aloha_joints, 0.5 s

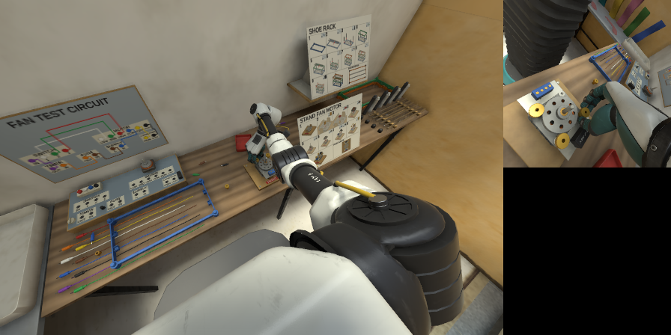R joints 45 17 44 45 -108 -116, 491 -308 892, 0 0 -100, -32 95 0, 16, tips 16 32 124, 24 63 125, 6 62 126, -10 42 58, -22 41 52. Torso joints 459. Base. Head -29 55. Camera 54 -37 1553, 50 -28 -82, -49 -87 0
[0.782, 0.300, 0.767, 0.781, -1.888, -2.018, 0.16, 0.016, 0.032, 0.124, 0.024, 0.063, 0.125, 0.006, 0.062, 0.126, -0.010, 0.042, 0.058, -0.022, 0.041, 0.052, 0.459, 0.000, 0.000, 0.000, -0.507, 0.958]

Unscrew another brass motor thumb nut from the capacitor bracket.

[0.417, 0.420, 1.337, 0.991, -1.551, -1.196, 0.25, 0.016, 0.028, 0.124, 0.024, 0.066, 0.125, 0.006, 0.067, 0.126, -0.010, 0.041, 0.057, -0.021, 0.041, 0.051, 0.459, 0.000, 0.000, 0.000, -0.508, 0.958]
